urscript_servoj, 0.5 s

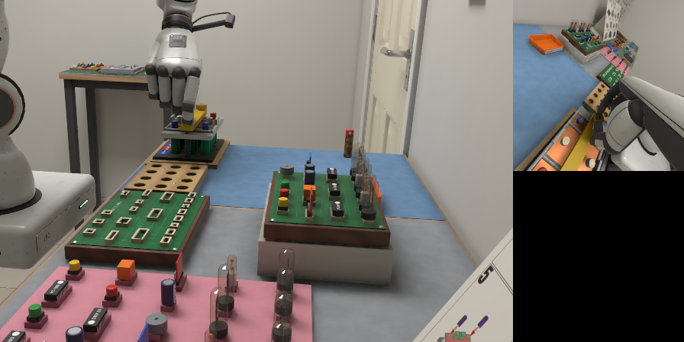R joints -50 1 117 -61 106 104, 378 201 87, 0 0 -100, 19 -98 0, 7, tips 21 46 155, 25 85 156, 9 64 89, -14 61 79, -31 60 72. Torso joints 366. Base. Camera 610 -862 338, -8 95 -31, 100 9 4
servoj([-0.8798, 0.0178, 2.0489, -1.0724, 1.8516, 1.8115])
rq_move(241)
set_thumb([0.021, 0.046, 0.155])
set_index([0.025, 0.085, 0.156])
set_middle([0.009, 0.064, 0.089])
set_ring([-0.014, 0.061, 0.079])
set_little([-0.031, 0.060, 0.072])
set_torso([0.366])
set_base([0.000, 0.000, 0.0000])

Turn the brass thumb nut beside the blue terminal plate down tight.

servoj([-0.8412, 0.0788, 1.9792, -1.0404, 1.9480, 1.8957])
rq_move(255)
set_thumb([0.030, 0.068, 0.144])
set_index([0.028, 0.069, 0.148])
set_ring([-0.014, 0.062, 0.079])
